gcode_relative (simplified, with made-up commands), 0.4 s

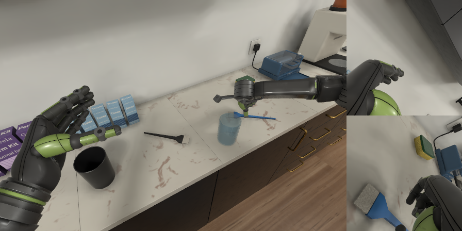R 585 -304 26, -20 -28 -94, 77 -64 3, 22, tips 17 21 106, 17 73 107, 6 43 74, -10 40 66, -21 39 60. L 455 261 382, 23 -97 6, -96 -23 -14, 96, tips 15 12 123, 21 -106 124, 4 -106 125, -13 -107 122, -28 -104 102. Camera 193 231 559, 68 -29 -67, -45 -89 -7

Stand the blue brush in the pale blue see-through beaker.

T1 G91 G1 X0.2 Y-0.6 Z-3.6 A0.0 B0.0 C0.0 S21.8
